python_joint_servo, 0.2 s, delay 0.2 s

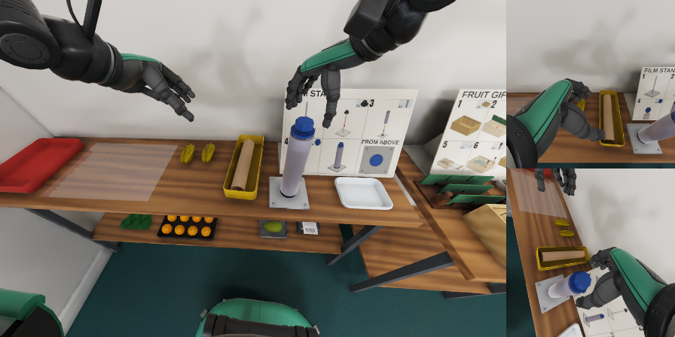R joints 144 46 -118 111 110 -49 15, 507 -70 315, 2 0 -100, 71 71 2, 80, tips 15 0 125, 21 95 126, 4 94 125, -13 95 121, -28 96 106. L joints 123 81 -94 131 78 -62 88, 497 190 328, 19 -55 -82, -94 -34 1, 80, tips 15 1 125, 21 -94 125, 4 -94 125, -12 -95 122, -27 -93 108. Torso joints 225. Base. Head 6 39. Camera 165 9 504, 66 8 -74, 11 -99 -2
right.servo_j([2.511, 0.799, -2.067, 1.933, 1.919, -0.852, 0.259])
right.gripper.move(0.080)
right.move_thumb(0.015, 0.000, 0.125)
right.move_index(0.021, 0.095, 0.126)
right.move_middle(0.004, 0.094, 0.125)
right.move_ring(-0.013, 0.095, 0.121)
right.move_little(-0.028, 0.096, 0.106)
left.servo_j([2.146, 1.406, -1.636, 2.281, 1.355, -1.081, 1.540])
left.gripper.move(0.080)
left.move_thumb(0.015, 0.001, 0.125)
left.move_index(0.021, -0.094, 0.125)
left.move_middle(0.004, -0.094, 0.125)
left.move_ring(-0.012, -0.095, 0.122)
left.move_little(-0.027, -0.093, 0.108)
torso.move(0.225)
base.move(0.000, 0.000, 0.000)
head.move(0.107, 0.679)

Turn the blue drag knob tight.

right.servo_j([2.600, 1.005, -2.061, 2.036, 1.784, -0.878, 0.190])
right.move_thumb(0.015, -0.001, 0.125)
right.move_ring(-0.013, 0.094, 0.122)
left.servo_j([2.147, 1.406, -1.636, 2.282, 1.355, -1.082, 1.541])
left.move_middle(0.004, -0.094, 0.126)
left.move_little(-0.028, -0.096, 0.107)
